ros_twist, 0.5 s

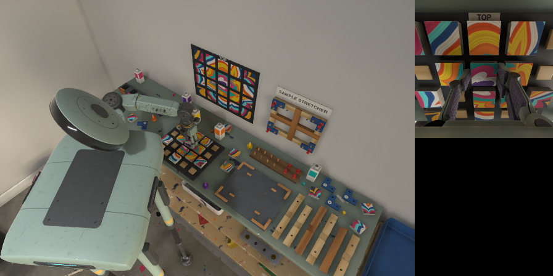R 518 -212 33, 0 0 -100, -58 -81 0, 52. Base. Camera -377 -422 1162, 63 8 -77, 7 -100 -4

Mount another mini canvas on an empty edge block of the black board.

twist: {linear: {x: 0.013, y: 0.025, z: 0.084}, angular: {x: 0.00, y: 0.00, z: 0.00}}
gripper: {position: 0.062}
cmd_vel: {linear: {x: 0.000, y: 0.000}, angular: {z: 0.000}}
